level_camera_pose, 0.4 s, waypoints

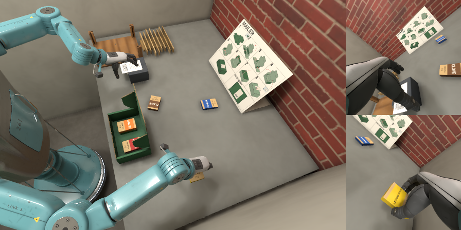R 119 709 168, 0 100 0, 96 0 28, 51, tips 15 11 124, 22 77 125, 4 78 125. L -194 666 631, 20 97 15, -78 25 -57, 96, tips 15 8 124, 21 -103 125, 4 -102 125. Base. Camera 1617, 4 87 50, 100 -5 0
R530677292500600500596500528051t500500500i500500500m500500500 L452667408520597515422525443096t500500500i500500500m500500500 B500500500

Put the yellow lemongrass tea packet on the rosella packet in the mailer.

R530678292500600500596500528036t500511499i500492499m500496499 Lt500501500m500501500 B435520457
